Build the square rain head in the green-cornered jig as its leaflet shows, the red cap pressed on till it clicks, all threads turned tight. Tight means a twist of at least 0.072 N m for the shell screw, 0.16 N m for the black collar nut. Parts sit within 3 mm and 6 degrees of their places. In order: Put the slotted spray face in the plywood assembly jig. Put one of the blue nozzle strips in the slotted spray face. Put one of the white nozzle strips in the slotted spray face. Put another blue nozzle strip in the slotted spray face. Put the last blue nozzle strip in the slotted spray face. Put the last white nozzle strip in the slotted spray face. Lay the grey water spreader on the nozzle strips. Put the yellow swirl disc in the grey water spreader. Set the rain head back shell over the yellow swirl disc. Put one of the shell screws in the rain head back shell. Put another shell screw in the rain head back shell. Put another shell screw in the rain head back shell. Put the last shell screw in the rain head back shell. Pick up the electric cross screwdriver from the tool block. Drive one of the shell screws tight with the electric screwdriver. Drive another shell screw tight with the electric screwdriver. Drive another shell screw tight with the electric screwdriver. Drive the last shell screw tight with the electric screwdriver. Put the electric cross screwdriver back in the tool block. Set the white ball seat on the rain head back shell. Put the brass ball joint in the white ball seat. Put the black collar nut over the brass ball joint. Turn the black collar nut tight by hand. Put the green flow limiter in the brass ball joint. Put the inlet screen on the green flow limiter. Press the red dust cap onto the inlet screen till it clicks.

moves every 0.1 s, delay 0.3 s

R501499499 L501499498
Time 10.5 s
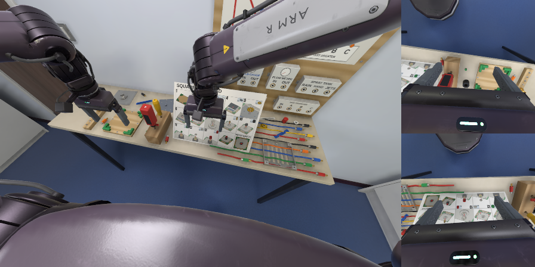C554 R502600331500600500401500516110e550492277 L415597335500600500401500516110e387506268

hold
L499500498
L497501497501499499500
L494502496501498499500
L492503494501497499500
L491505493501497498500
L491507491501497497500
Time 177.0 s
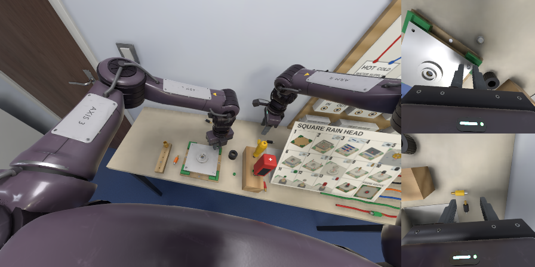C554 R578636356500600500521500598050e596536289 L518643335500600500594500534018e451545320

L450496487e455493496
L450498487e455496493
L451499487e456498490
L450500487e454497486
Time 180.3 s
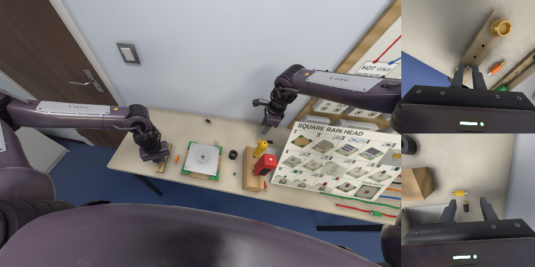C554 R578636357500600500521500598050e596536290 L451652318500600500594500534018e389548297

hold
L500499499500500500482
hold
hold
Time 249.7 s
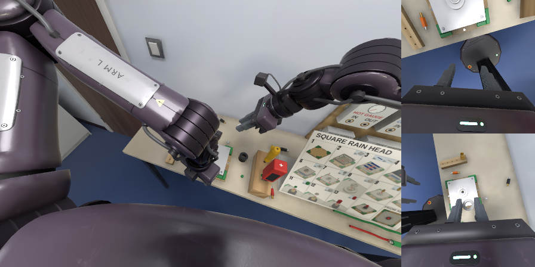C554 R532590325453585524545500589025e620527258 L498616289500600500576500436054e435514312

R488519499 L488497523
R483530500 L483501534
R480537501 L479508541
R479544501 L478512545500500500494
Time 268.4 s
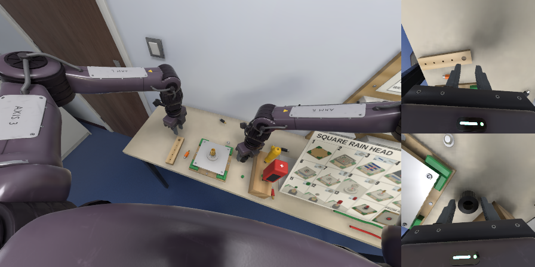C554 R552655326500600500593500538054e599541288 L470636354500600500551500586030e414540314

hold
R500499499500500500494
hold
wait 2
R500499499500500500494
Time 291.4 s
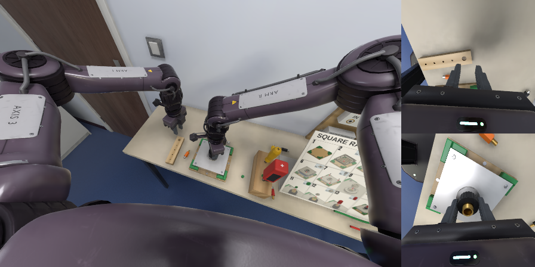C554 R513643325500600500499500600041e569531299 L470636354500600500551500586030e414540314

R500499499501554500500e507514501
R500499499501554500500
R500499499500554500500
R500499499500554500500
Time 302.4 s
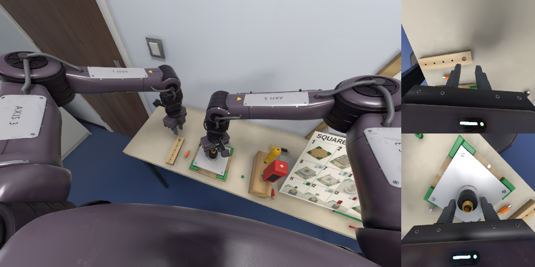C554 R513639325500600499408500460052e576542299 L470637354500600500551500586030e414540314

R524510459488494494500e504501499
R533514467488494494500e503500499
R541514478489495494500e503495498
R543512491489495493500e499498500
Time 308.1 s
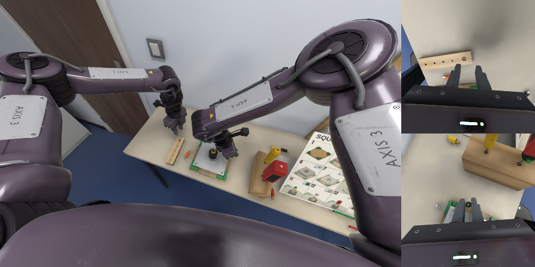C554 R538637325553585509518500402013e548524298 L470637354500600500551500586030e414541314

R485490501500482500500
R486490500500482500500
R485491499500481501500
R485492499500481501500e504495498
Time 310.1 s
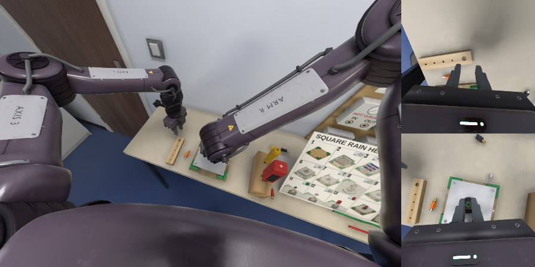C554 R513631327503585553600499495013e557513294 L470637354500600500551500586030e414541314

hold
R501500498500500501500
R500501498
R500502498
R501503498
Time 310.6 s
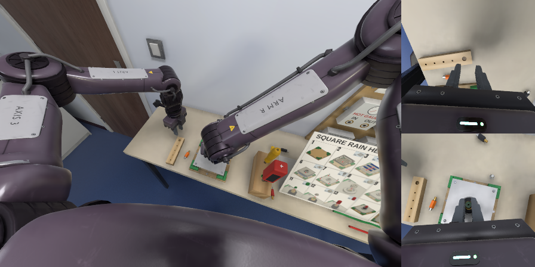C554 R513631327503585553600499496013e558513294 L470637354500600500551500586030e414541314

R501504498
R501505499
R501503499
hold
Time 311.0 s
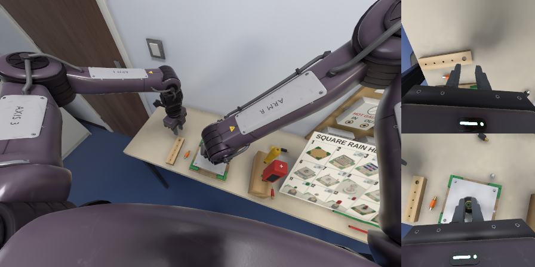C554 R513632327502585553600500496013e558514294 L470637354500600500551500586030e414541314

hold
R500499498501500500511
hold
R501500499
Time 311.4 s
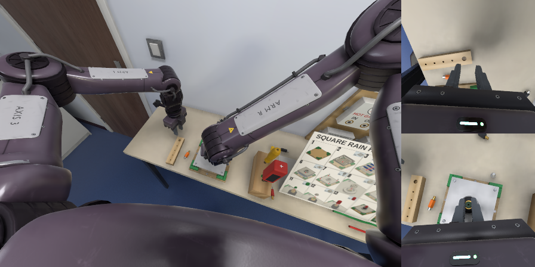C554 R513634327502585553600500496013e558515295 L470637354500600500551500586030e414541314

hold
hold
hold
R500495499498501501500
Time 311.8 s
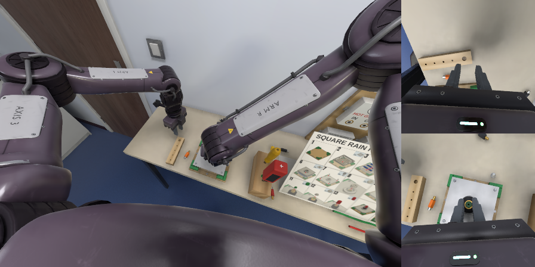C554 R513634327502585553600500496024e557515295 L470637354500600500551500586030e414541314

R500488500495502501500e508491495
R502490510492504500500
R502501525490505501500
R504511535489505502500e518526511
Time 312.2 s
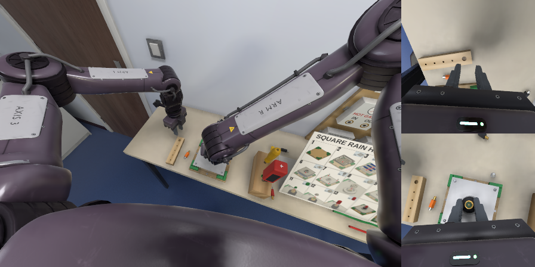C554 R513631327502586550600501494024e559513294 L470637354500600500551500586030e414541314

R508516538489505501500e522538514
R518518534488505502500e523541512
R529518525488505502500e524532506
R537516516489506502500e520522502
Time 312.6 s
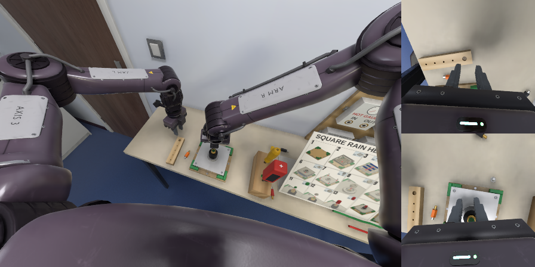C554 R515635341505593535599500487024e566522297 L470637354500600500551500586030e414541314

R538515507489506502500
R533514503490505503500
R527515502490505503500e510520501
R518517500490505502500e504524503
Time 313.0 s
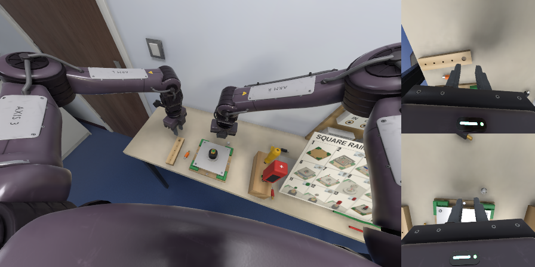C554 R529643349504598517598500478024e575532298 L470637354500600500551500586030e414541314

R508518498491504502500
R501514497494503502500
hold
R500500498
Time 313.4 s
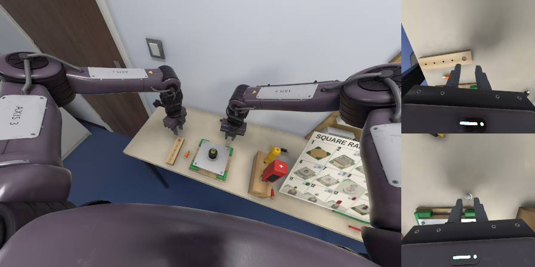C554 R537650350501600502596500471024e577541299 L470637354500600500551500586030e414541314

hold
hold
R500507499
R500513498
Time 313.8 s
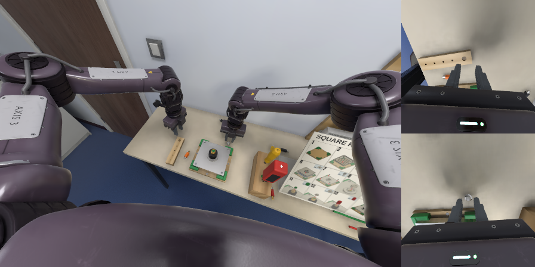C554 R537652350500600500595500470024e577542299 L470637354500600500551500586030e414541314

R500513498
R500510499e497511502
R501506498e500511501
R501501498e500505501
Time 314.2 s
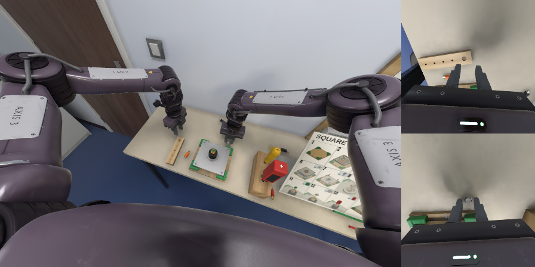C554 R537657349500600500595500470024e576545300 L470637354500600500551500586030e414541314

hold
hold
R500499499500500500495
hold
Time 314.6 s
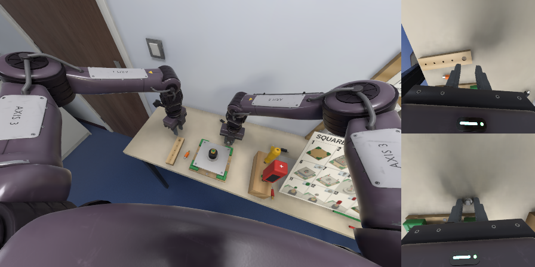C554 R537658349500600500595500470024e576547300 L470637354500600500551500586030e414540314

hold
hold
hold
R501499498501500500495
hold
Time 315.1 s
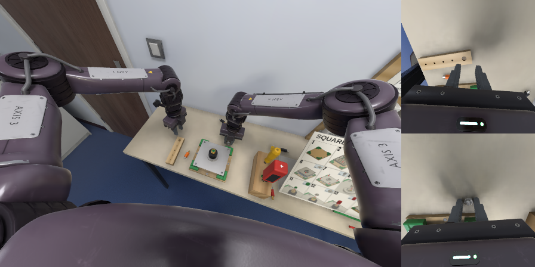C554 R537658349500600500595500470023e576547300 L470637354500600500551500586030e414540314

R501499499500500500496
hold
R500500499
R500498499
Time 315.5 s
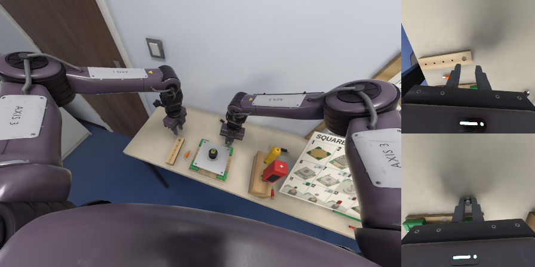C554 R537658349500600500595500470013e577547300 L470637354500600500551500586030e414540314

R499490497500500500497
R497480495500500500497
R489473487500500500497
R481471479500500500497
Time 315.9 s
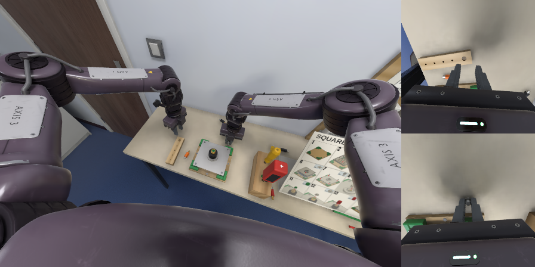C554 R537657349500600500595500470012e577546300 L470637354500600500551500586030e414540314

R476469474500500500497
R473468472500500500497
R474469472500500500497
R476472474500500500497
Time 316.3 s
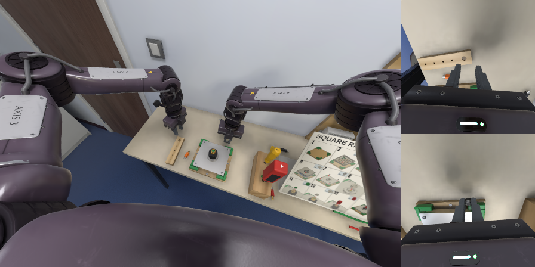C554 R531646343500600500595500470012e579538298 L470637354500600500551500586030e414540314

R479476477499500500497
R481480479499500500497
R485488483500500500497
R489497487500500500497
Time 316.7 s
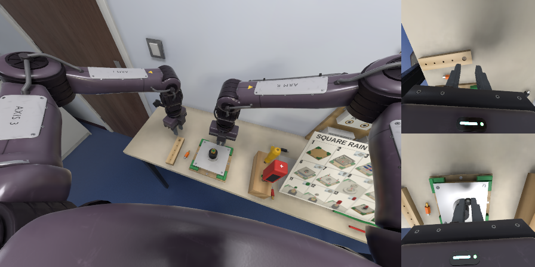C554 R520633332500600501595500470012e578532297 L470637354500600500551500586030e414541314

R495506493499500500497e492502503
R499511497
R500508499
hold
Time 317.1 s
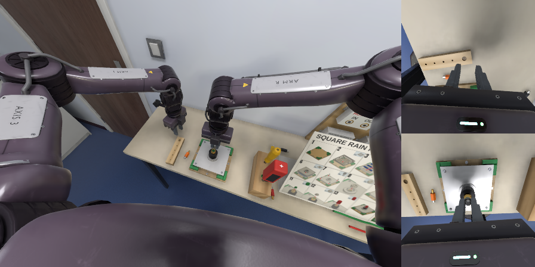C554 R513629326500600500595500470012e575531298 L470637354500600500551500586030e414540314

hold
hold
R502500497
R502501497501500500500
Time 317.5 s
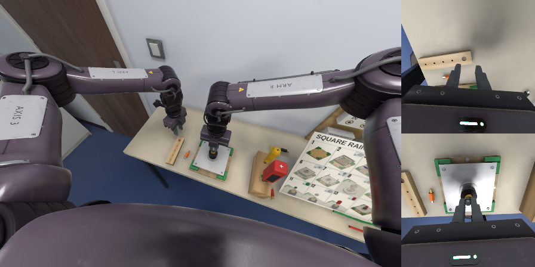C554 R513632326500600500595500470012e575532298 L470637354500600500551500586030e414541314

R502502497
R501503498
R501504499
R500504499
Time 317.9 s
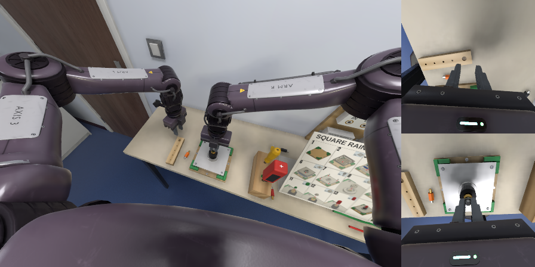C554 R514633325500600501595500470012e575533298 L470637354500600500551500586030e414541314

hold
hold
hold
R501500499500500500510
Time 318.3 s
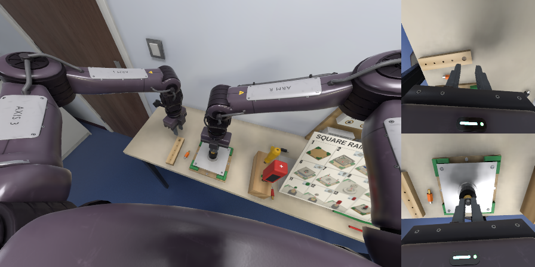C554 R513634325500600500595500470012e575534299 L470637354500600500551500586030e414541314

hold
hold
hold
hold
hold
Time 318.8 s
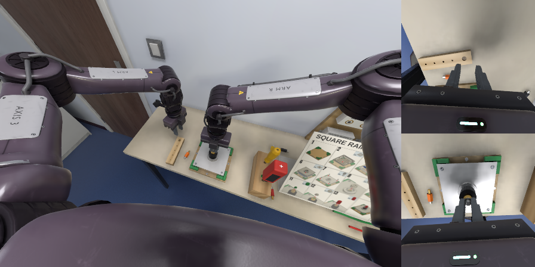C554 R513634325500600500595500470012e575534299 L470637354500600500551500586030e414541314

R502492498 L501496498500495500500
R504479498 L500492498500487500500
R511467498 L500489497500483500500e502494500
R519459496 L500487496500482500500e502488499
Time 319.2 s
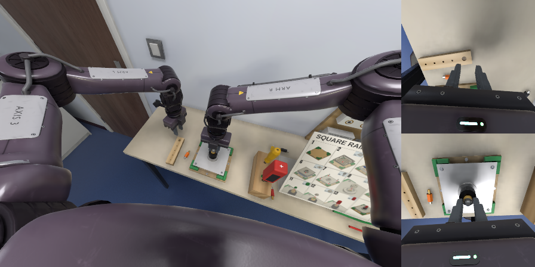C554 R514634325501600500595500470022e576533298 L470637354500600500550500587030e414541314

R525454496e521469480 L501485495501481500500e501490499
R527452497e519464476 L501483495500481500500e501489498
R527453497e516464473 L500482495500481500500e501488498
R526455496e513467472 L499481495500481500500e500488498
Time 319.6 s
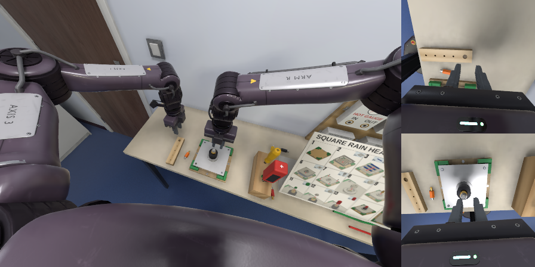C554 R519619324500600501595500470022e583522292 L470632353500600500526500597030e413537313

R524461497e510472474 L499480495500481500500e501486497
R521469497e506476477 L499478495500481500500e501486497
R515480497e503485485 L499478494500481501500e501486496
R507491499 L499478494500481500500e502484495
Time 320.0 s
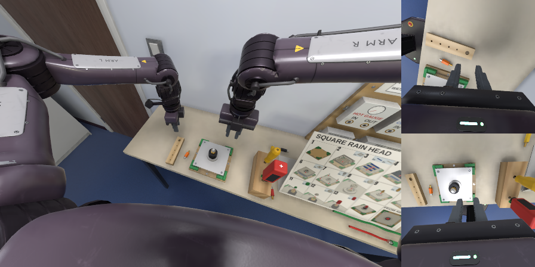C554 R531599324500600501595500470022e590508280 L470624351501600500497500600030e412530311

L499479495500482500500e501483494
L499478495500482500500e502483494
L499478494499481500500e502486495
L499478494500481500500e502486494
